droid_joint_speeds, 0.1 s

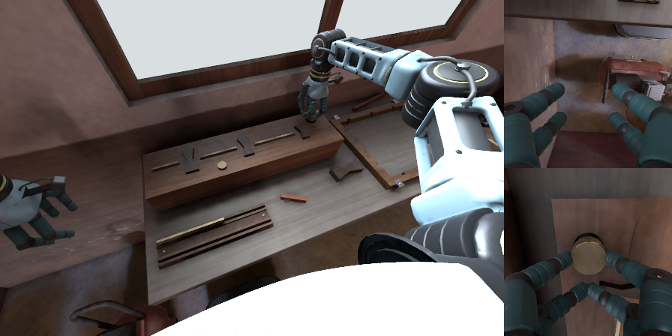R joints 95 48 -105 57 -81 83 7, 578 -410 125, 0 0 -100, -100 -1 0, 31, tips 19 -22 130, 19 25 131, -19 5 125, -19 -6 125. L joints 109 78 -107 120 -86 89 -135, 402 320 161, 0 0 -100, -100 -6 0, 49, tips 19 33 131, 19 -32 131, -19 -32 131, -19 32 131. Torso joints 680. Base. Head -20 54. Camera 122 -25 570, 54 -20 -81, -34 -94 0

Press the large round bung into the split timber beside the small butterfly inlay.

[-0.09, -0.04, 0.00, -0.07, 0.00, -0.08, -0.03, 0.86, 0.000, 0.000, 0.000, 0.000, 0.001, -0.010, 0.000, 0.000, 0.000, 0.000, 0.000, 0.000, 0.00, 0.00, 0.00, 0.00, 0.00, 0.00, 0.00, 0.56, 0.000, 0.000, 0.000, 0.000, 0.000, 0.000, 0.000, 0.000, 0.000, 0.000, 0.000, 0.000, 0.000, 0.000, 0.000, 0.00, 0.00, 0.00]
